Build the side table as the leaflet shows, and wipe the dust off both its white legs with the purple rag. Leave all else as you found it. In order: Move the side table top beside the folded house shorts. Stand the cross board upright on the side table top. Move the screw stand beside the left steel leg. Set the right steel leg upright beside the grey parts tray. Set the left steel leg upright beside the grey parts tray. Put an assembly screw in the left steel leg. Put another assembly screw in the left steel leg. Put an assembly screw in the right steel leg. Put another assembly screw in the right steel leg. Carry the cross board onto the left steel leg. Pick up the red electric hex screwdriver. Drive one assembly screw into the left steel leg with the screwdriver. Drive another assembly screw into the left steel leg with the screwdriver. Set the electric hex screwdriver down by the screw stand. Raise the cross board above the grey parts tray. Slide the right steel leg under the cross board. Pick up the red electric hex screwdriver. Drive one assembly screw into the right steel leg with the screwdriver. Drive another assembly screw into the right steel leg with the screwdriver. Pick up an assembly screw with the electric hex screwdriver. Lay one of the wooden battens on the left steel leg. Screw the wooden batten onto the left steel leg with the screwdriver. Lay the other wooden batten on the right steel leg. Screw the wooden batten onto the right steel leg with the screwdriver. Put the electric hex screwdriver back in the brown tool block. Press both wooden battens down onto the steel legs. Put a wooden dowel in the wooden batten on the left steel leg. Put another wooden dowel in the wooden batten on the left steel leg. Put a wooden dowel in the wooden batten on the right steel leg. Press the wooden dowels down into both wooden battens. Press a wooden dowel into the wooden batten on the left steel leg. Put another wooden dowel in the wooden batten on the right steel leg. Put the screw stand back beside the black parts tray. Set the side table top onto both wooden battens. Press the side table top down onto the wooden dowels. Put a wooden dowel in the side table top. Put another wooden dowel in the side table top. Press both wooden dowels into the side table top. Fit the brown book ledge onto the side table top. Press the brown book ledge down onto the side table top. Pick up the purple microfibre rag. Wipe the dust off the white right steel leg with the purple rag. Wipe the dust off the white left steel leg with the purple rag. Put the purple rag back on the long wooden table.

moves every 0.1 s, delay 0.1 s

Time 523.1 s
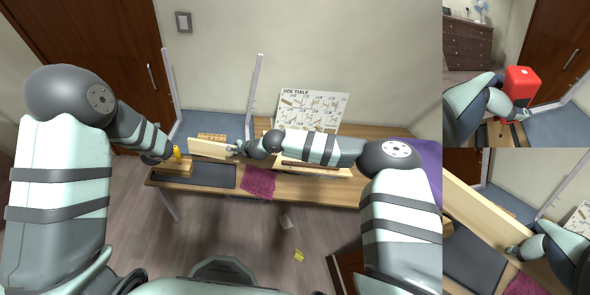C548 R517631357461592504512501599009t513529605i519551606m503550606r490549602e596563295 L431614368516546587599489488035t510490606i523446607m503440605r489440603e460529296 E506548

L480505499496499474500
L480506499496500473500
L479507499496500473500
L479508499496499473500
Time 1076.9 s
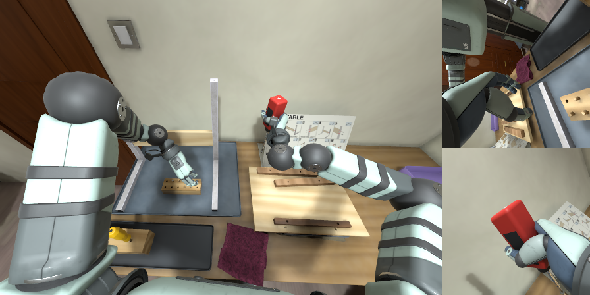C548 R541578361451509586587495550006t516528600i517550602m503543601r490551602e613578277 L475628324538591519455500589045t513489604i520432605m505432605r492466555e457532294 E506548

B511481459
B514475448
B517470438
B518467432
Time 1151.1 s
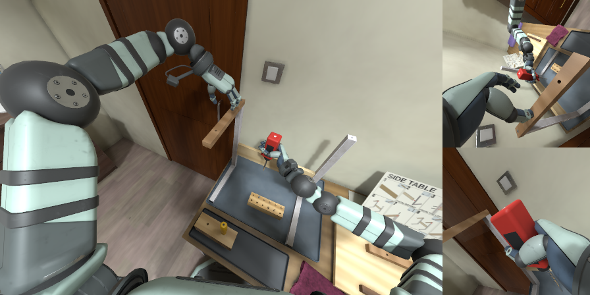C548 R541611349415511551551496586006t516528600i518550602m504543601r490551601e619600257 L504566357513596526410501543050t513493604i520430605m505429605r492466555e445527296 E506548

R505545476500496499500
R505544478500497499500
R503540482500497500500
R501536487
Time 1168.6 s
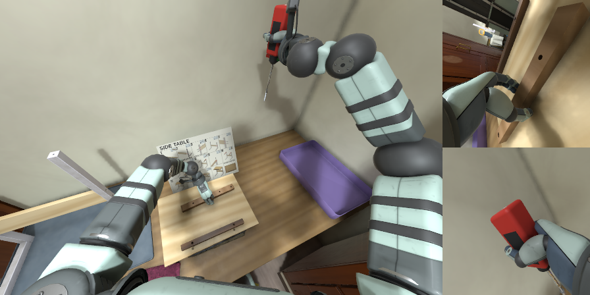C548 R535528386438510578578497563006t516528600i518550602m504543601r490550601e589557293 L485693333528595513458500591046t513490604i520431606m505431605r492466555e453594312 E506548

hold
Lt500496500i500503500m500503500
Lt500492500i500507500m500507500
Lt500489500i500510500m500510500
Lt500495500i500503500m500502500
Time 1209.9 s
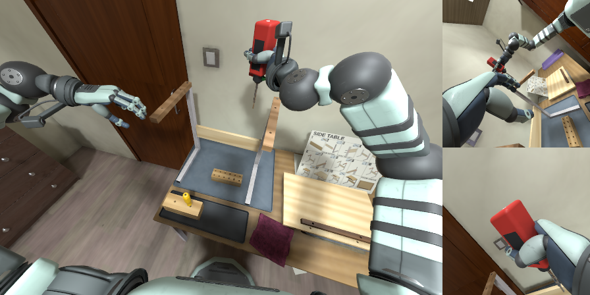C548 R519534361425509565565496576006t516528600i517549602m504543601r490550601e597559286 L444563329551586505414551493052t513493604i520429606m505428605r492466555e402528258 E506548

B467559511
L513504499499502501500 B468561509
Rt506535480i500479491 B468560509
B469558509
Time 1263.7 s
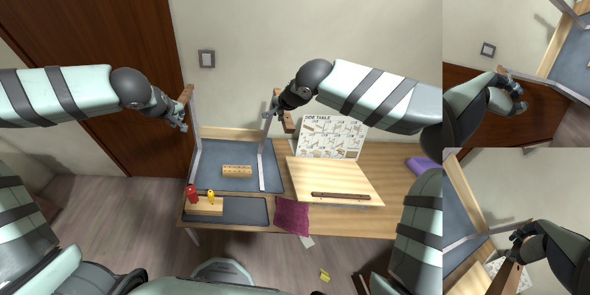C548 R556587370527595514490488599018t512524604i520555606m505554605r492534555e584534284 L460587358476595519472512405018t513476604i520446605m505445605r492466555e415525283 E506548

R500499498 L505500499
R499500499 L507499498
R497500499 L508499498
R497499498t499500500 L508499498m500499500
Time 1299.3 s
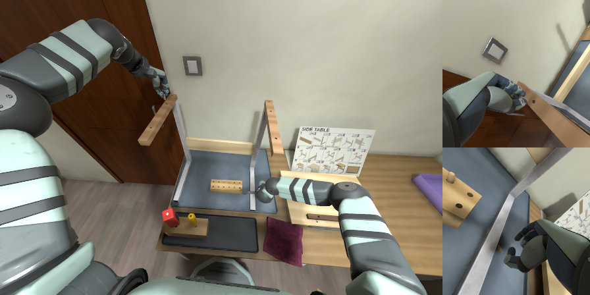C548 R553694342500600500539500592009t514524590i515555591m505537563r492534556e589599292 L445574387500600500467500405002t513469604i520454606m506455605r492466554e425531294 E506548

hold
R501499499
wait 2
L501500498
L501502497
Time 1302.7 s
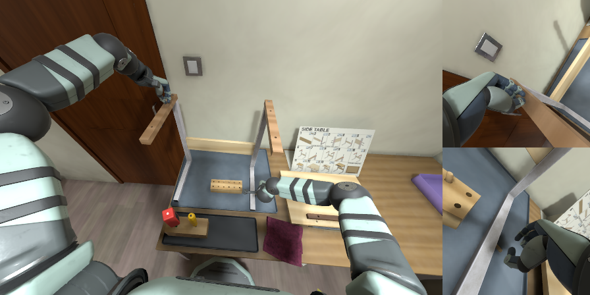C548 R554694343500600500539500592009t514524590i515555591m505537563r492534556e589599293 L445581386500600500467500406000t512466603i520455605m505460603r492465548e421534295 E506548

hold
hold
hold
L500500499
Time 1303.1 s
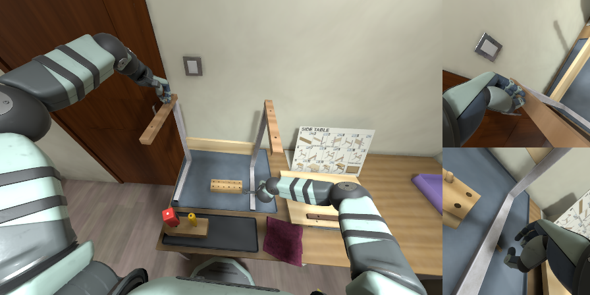C547 R554694343500600500539500592009t514524590i515555591m505537563r492534556e589599293 L445581386500600500467500406000t512466603i520455605m505460603r492464547e421534295 E506548

L500497499
L500495500
L500493499
hold
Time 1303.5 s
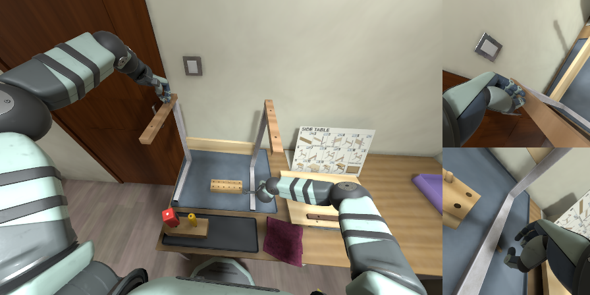C548 R554694342500600500539500592009t514524590i515555591m505537563r492534556e589599292 L445580386500600499467499406000t512466603i520454605m505459603r492464547e422533294 E506548

hold
hold
hold
hold
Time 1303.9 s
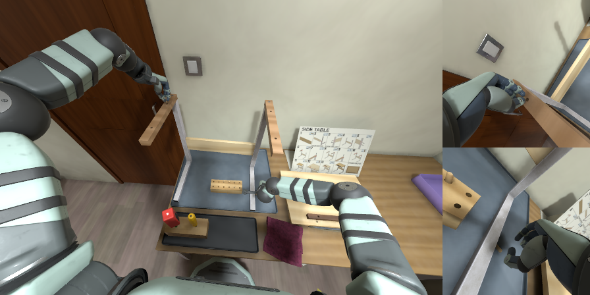C548 R554694343500600500539500592009t514524590i515555591m505537563r492534556e589599292 L445579386500600500467500406000t512465603i520454605m505459603r492464547e422533295 E506548

hold
hold
hold
L500499496503500497500
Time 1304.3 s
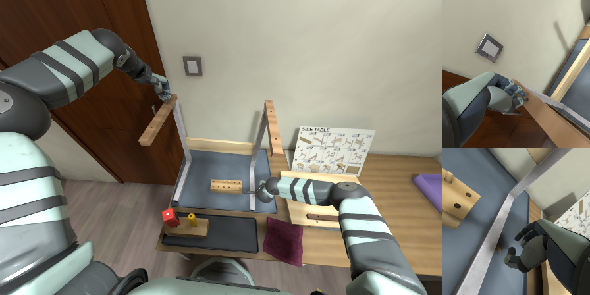C548 R554694342500600500539500592009t514524590i515555591m505537563r492534556e589599292 L445579386500600500467500406000t512465603i520454605m505459603r492464547e422533294 E506548

L499500495505500494500
L498500494506500493500
L499500494505500493500
L500500496503500495500
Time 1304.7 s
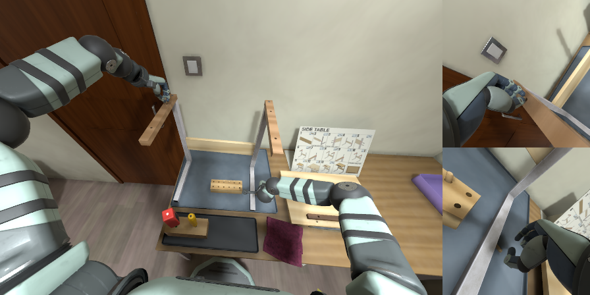C548 R554694342500600500539500592009t514524590i515555591m505537563r492534556e589599292 L445580385509599507468510406000t512465603i520454605m505459603r492464547e413535290 E506548

L501501499
L502502500
hold
L500501499
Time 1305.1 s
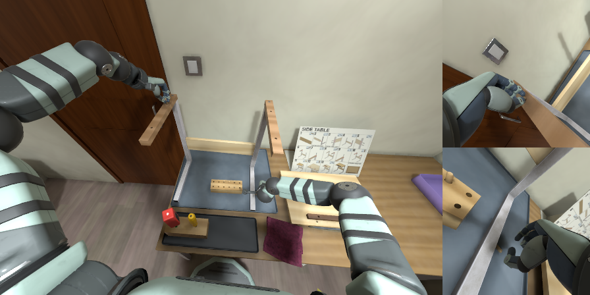C548 R554694342500600500539500592009t514524590i515555591m505537563r492534556e589599292 L445580385511599508468511406000t512465603i520454605m505459603r492464547e411536290 E506548

hold
L500501499
L500501499
L501502499
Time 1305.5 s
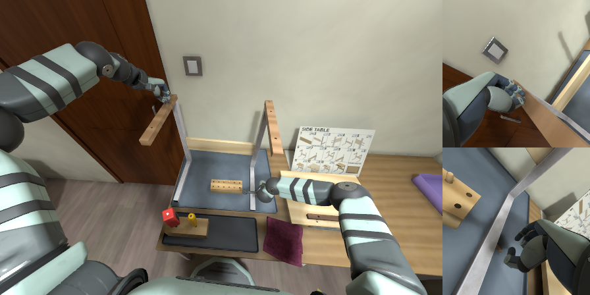C548 R554694343500600500539500592009t514524590i515555591m505537563r492534556e589599292 L445581385511599508468512406000t512465603i520454605m505459603r492464547e411536291 E506548

hold
L500502499
L500503499
hold
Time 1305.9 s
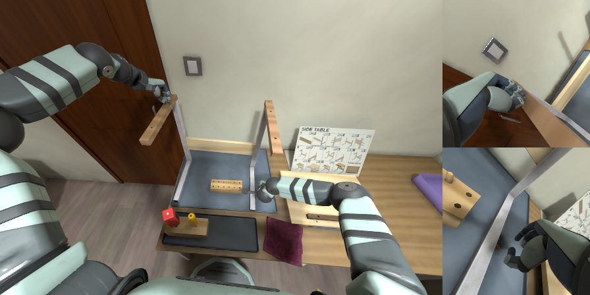C548 R554694343500600500539500592009t514524590i515555591m505537563r492534556e589599293 L445581385511599509468512406000t512464603i520454605m505460603r492464547e411537291 E506548

L500503500
hold
hold
hold
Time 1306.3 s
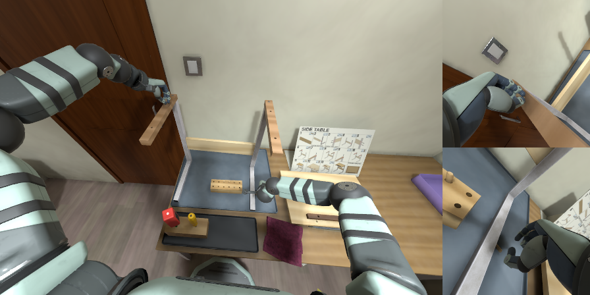C547 R554694343500600500539500592009t514524590i515555591m505537563r492534556e589599293 L445581385511599509468512406000t513464603i520454605m505460603r492464547e411537291 E506548

hold
hold
L500504499
hold
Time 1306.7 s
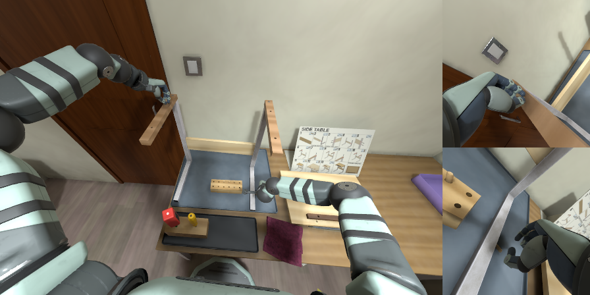C547 R554694343500600500539500592009t514524590i515555591m505537563r492534556e589599293 L445582385511599509468512406000t513465603i520454605m505460603r492464547e411537291 E506548

L500505499
hold
L500505499
hold
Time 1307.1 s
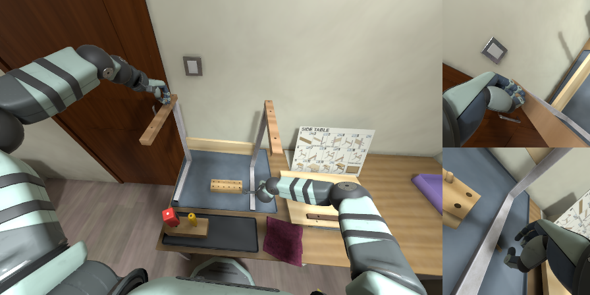C547 R554694343500600500539500592009t514524590i515555591m505537563r492534556e589599293 L445582385511599509468512406000t513464603i520454605m505460603r492464547e411537291 E506548

hold
hold
hold
hold
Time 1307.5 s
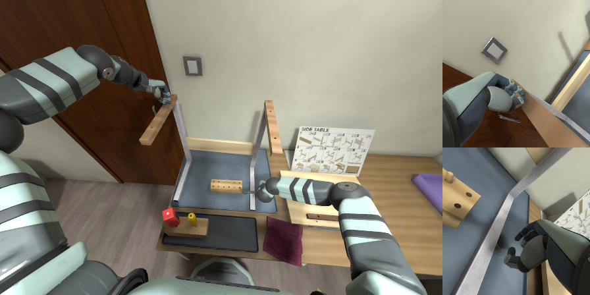C547 R554694343500600500539500592009t514524590i515555591m505537563r492534556e589599293 L445582385511599509468512406000t513464603i520454605m505460603r492464547e410537291 E506548

hold
hold
L500503499
L500502498
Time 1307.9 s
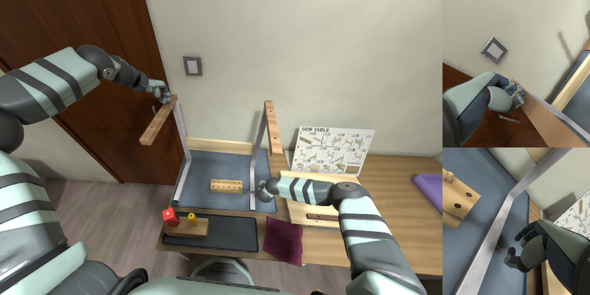C547 R554694343500600500539500592009t514524590i515555591m505537563r492534556e589599293 L445582385511599509468512406000t513464603i520454605m505460603r492464547e410537291 E506548

L500501498
L500500497
hold
hold
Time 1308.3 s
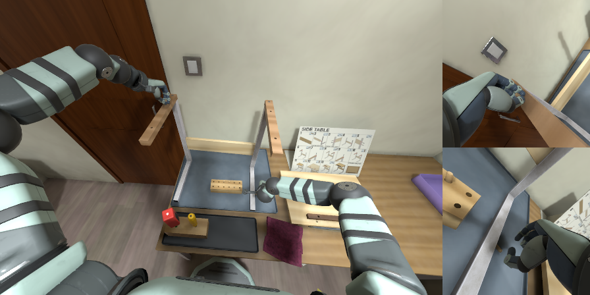C548 R554694343500600500539500592009t514524590i515555591m505537563r492534556e589599292 L445582384511599508468512406000t513463602i520454605m505459603r492464547e410537290 E506548

hold
hold
Lt500506500i500497500m500501500
Li499497500
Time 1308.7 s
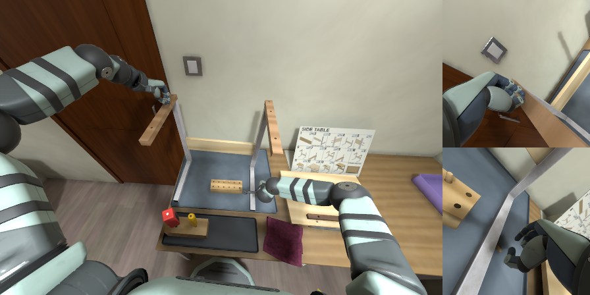C548 R554694342500600500539500592009t514524590i515555591m505537563r492534556e589599292 L445582384511599508468512406000t513463602i520454605m505459603r492464547e410537290 E506548

Lt501507501i499497500
Lt499509501i499497500m500499500
Lt498510502i500497500m500499500
Lt498512502i501497500
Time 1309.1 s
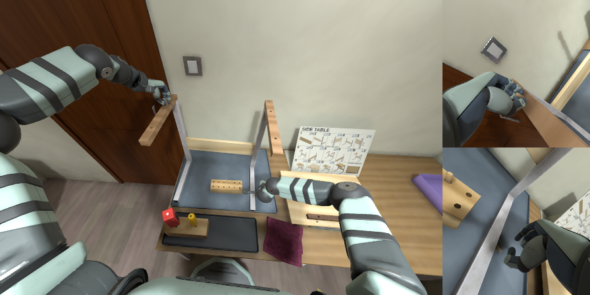C548 R554694342500600500539500592009t514524590i515555591m505537563r492534556e589599292 L445582384511599508468511406004t514470602i519448606m505459603r492464547e410536290 E506548

L501500498t499512502i502497500
Lt499512501
Lt499512501i501498500
Lt499512501
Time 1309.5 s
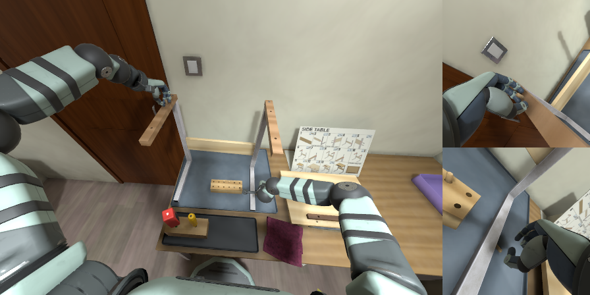C548 R554694342500600500539500592009t514524590i515555591m505537563r492534556e589599292 L445582384511599508468512406011t513476603i521445606m505459603r492464547e410536290 E506548

Lt500510501
Lt500508501
Lt501504501
Lt501501501
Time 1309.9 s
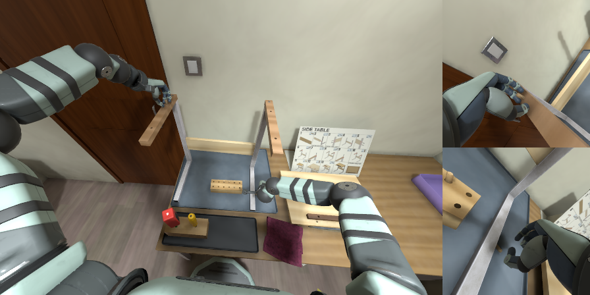C548 R554694342500600500539500592009t514524590i515555591m505537563r492534556e589599292 L445581384511599508468511406016t513480603i521444606m505459603r492464547e410536290 E506548

L501501498t501498501
L500498498t501497501
L499495498
L500490498t501499501
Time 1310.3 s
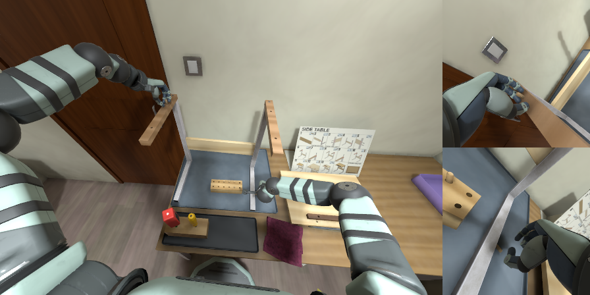C548 R554694342500600500539500592009t514524590i515555591m505537563r492534556e589599292 L444581384511599508468511406013t514477604i521444606m505458603r492464547e411536290 E506548

L500485498t499501501i499500500
L500484498t498501500i498499500
L500485498
Li498499500
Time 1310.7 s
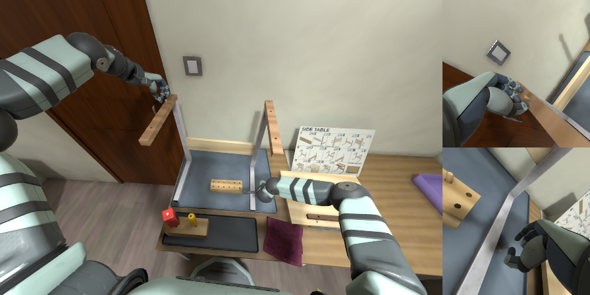C548 R554694342500600500539500592009t514524590i515555591m505537563r492534556e589599292 L444575384511599508468511406014t512477604i520444606m505458603r492464547e412534289 E506548

L501496499
hold
Li499500500
hold
hold
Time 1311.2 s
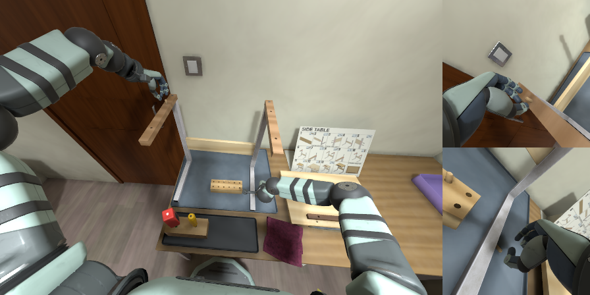C548 R554694342500600500539500592009t514524590i515555591m505537563r492534556e589599292 L444574384511599508468511406014t512478604i518443606m505458603r492464547e413533289 E506548

hold
R500501499 L500500498
R500503499500501500500
R501508499500504500500
R501513499500506500500
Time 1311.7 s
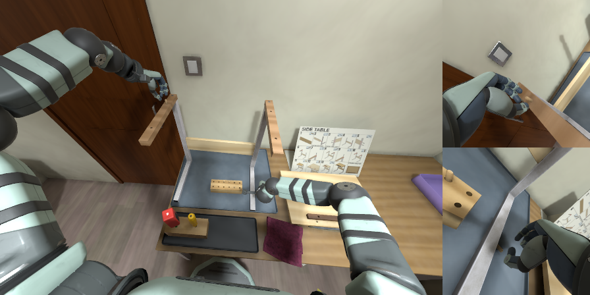C548 R554696343500600500542500591009t514524590i515555591m505537563r492534556e588601292 L444574384511599508468511406014t512478604i518443606m505458603r492464547e413533289 E506548

R501516498500506500500
R500516498500506500500
R500515498500505500500
R501513499
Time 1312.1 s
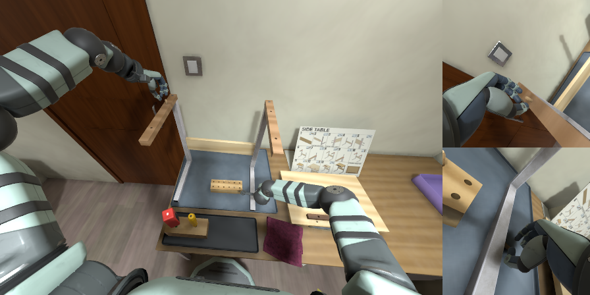C548 R554703342500600500550501587009t514524590i515555591m505537563r492534556e583606292 L444574384511599508468511406014t512478604i518443606m505458603r492464547e413533289 E506548

R501511499500501500500
R500508499
R500505499
R501504498
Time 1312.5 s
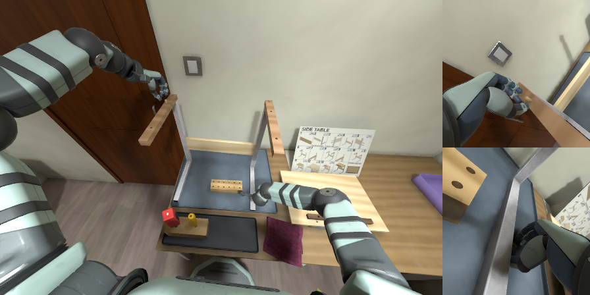C548 R554707342500600500550500586009t514524590i515554591m505537563r492534556e581608292 L444574384511599508468511406014t512478604i518443606m505458603r492464547e413533289 E506548

R501504498500500500500
R501505498t500500501
Ri499501502
hold
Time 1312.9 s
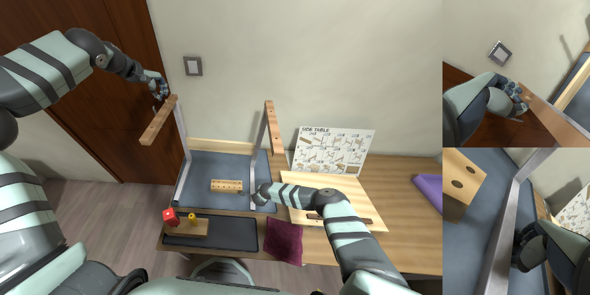C547 R554707343500600500551500586008t514524589i515554590m505537563r492534556e581608293 L444574384511599508468512406014t512478604i518443606m505458603r492464547e413533290 E506548

Rt500499502
Ri499502503
hold
hold
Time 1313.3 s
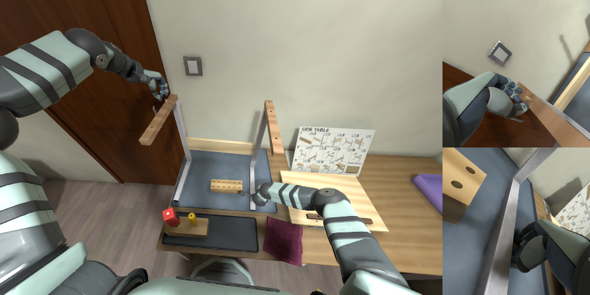C547 R554707343500600500551500586008t514524590i515554591m505537563r492534556e581608293 L444574384511599508468511406014t512478604i518443606m505458603r492464547e413533290 E506548

Rt501499502i499503503
hold
hold
Ri499504503
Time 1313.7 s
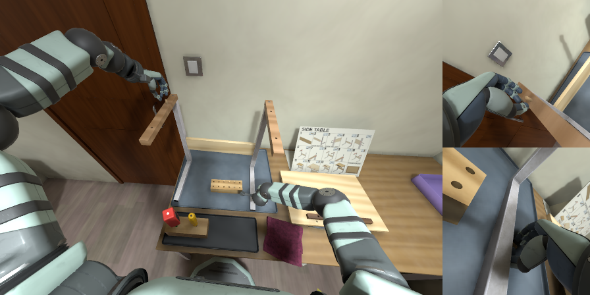C547 R554707343500600500551500586008t514524590i515554591m505537563r492534556e581608293 L444574384511599508468511406014t512478604i518443606m505458603r492464547e413533290 E506548

Rt501499502
hold
hold
Ri499504503
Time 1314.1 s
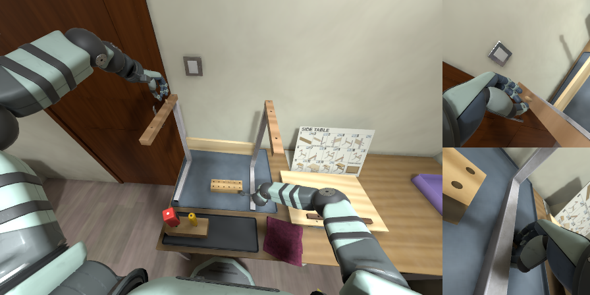C547 R554707343500600500551500586008t514524590i515554591m505537563r492534556e581608293 L444574384511599508468512406014t512478604i518443606m505458603r492464547e413533290 E506548

R501504498i499505503
R500502498t501498502
R500501498t501498502
Ri499505503
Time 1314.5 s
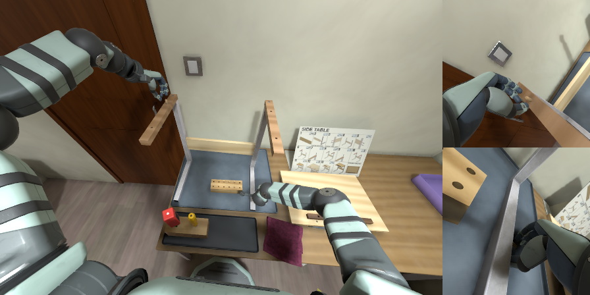C548 R554706343500600500550500586009t515524591i514555592m505537563r492534556e581608292 L444574384511599508468511406014t512478604i518443606m505458603r492464547e413533290 E506548

hold
hold
L501499499
hold
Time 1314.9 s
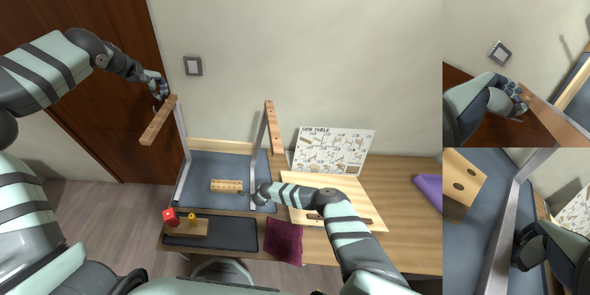C548 R554706343500600500550500586009t515524591i514555592m505537563r492534556e581608292 L444574384511599508468511406014t512478604i518443606m505458603r492464547e413533290 E506548

Rt500501500i500499501
Rt500505499i501495500
Ri501494500
Ri501494499
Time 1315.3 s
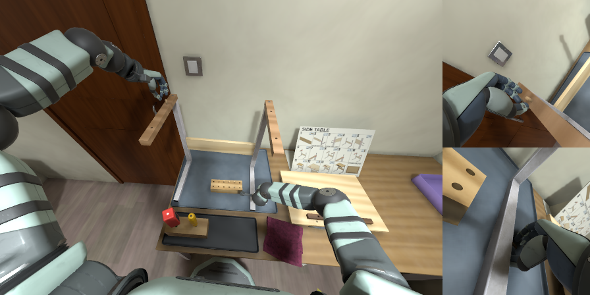C548 R554706343500600500551500586004t515527591i515551592m505537563r492534556e581608292 L444574384511599508468511406014t512478604i518443606m505458603r492464547e413533289 E506548

Ri501495500
Ri500496501
Rt500501500i500496501
Rt500499500i499500500
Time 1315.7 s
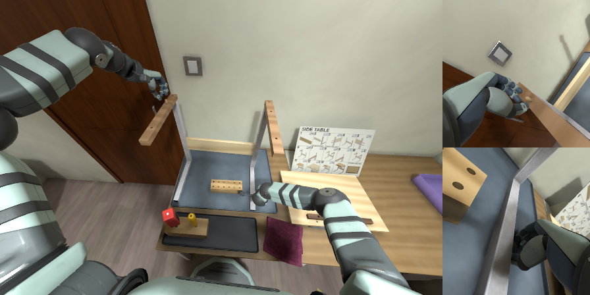C548 R554706343500600500551500586000t515529590i516547591m505537563r492534556e581608292 L444574384511599508468511406014t512478604i518443606m505458603r492464547e413533289 E506548

Rt500502498i500498498m500500498r500500498
Rm500500497
Rt500504499i500497499r500500497
Rm500500497
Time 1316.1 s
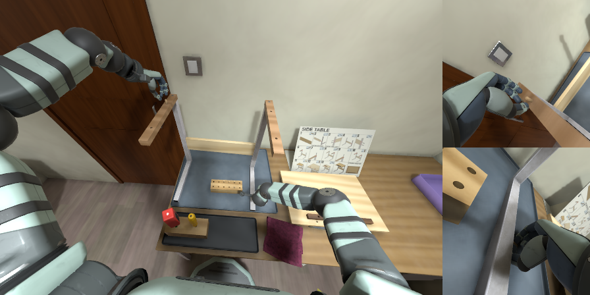C548 R554707342500600500551500586000t515529589i516546590m505537560r492534554e581608292 L444574384511599508468511406014t512478604i518443606m505458603r492464547e413533289 E506548

Rr500500498
Rm500500497r500500498
Ri501496499r500500498
Rm500500497r500500498
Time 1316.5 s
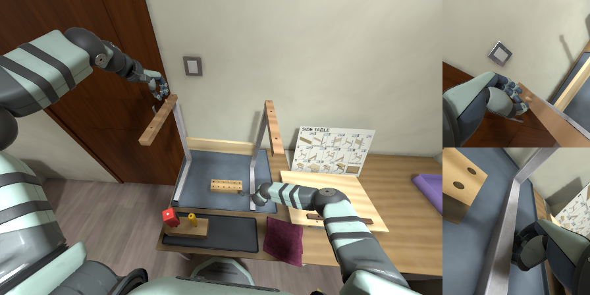C548 R554707342500600500551500586000t515530590i516546591m506537557r492534551e581608292 L444574384511599508468511406014t512478604i518443606m505458603r492464547e413533289 E506548

hold
R500500498r500501498
R500496498
R501492499
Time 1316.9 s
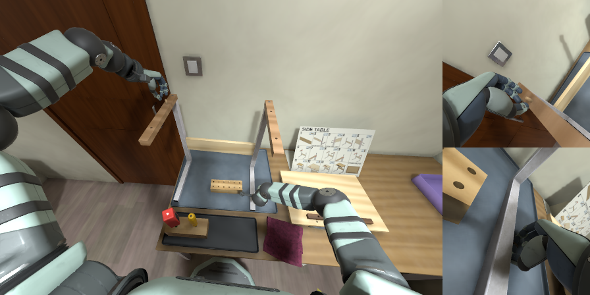C548 R554706342500600500550501586000t515530590i516545591m506537555r492535549e581608292 L444574384511599508468511406014t512478604i518443606m505458603r492464547e413533289 E506548

R501490500
R500490499
R500490499
R500490499
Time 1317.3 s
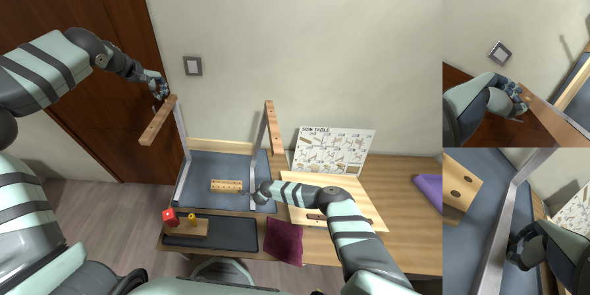C548 R554702342500600500550500586000t515530590i516545591m506537555r492535549e583606292 L444574384511599508468511406014t512478604i518443606m505458603r492464547e413533289 E506548

R501490499
R501490499
R501491499
R500491499
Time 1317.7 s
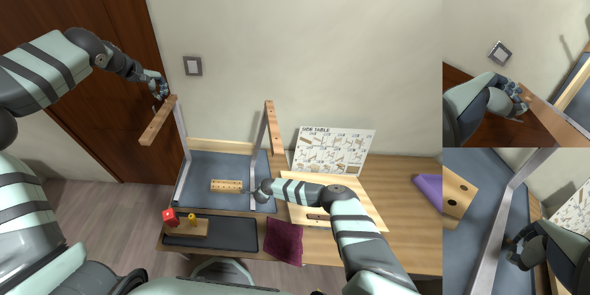C548 R554698342500600500550500586000t515530590i516545591m506537555r492535549e585603293 L444574384511599508468511406014t512478604i518443606m505458603r492464547e413533289 E506548

R500490499
R500491499e503499499
R501495499
hold
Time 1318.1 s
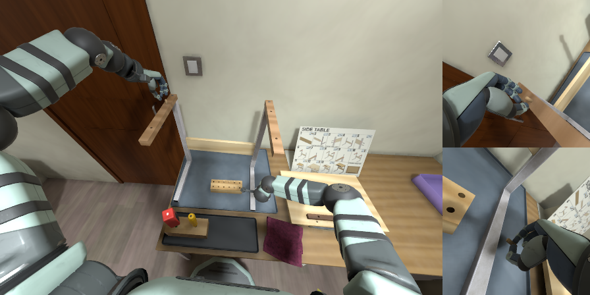C548 R554695342500600500551500586000t515530590i516545591m506537555r492535549e586602292 L444574384511599508468511406014t512478604i518443606m505458603r492464547e413533289 E506548

R500499499
hold
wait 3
R499497499500500501500 L502496497t501498500i502502500m501487502r500502508
R497494499500499503500 L505492494
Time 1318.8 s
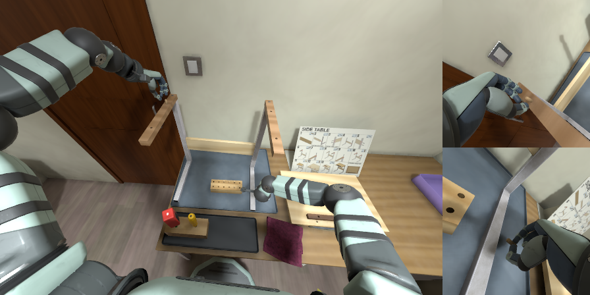C548 R554694342499600500550501586000t515530590i516545591m506537555r492535549e586602292 L444574384511599508468511406015t512477604i518444606m505456604r492465549e413533289 E506548

R494488499501497507500 L515488486
R491481499501495511500 L525486477500500498500
R489476499500494514500 L535487468500499497500
R487475499500494515500 L540490463500499497500e494495490
